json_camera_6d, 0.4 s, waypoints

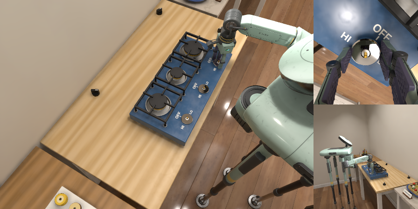R 307 -217 1161, 0 50 87, -16 -86 49, 50. Base. Camera 983, 0 -50 -87
{"arm": {"position": [0.307, -0.217, 1.161], "rotation": [-0.987, 0.141, -0.079, -0.162, -0.855, 0.492], "gripper": 0.050}, "base": [0.000, 0.000, 0.000]}

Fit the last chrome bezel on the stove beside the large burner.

{"arm": {"position": [0.307, -0.216, 1.163], "rotation": [-0.987, 0.142, -0.078, -0.162, -0.855, 0.492], "gripper": 0.044}, "base": [0.000, 0.000, 0.000]}
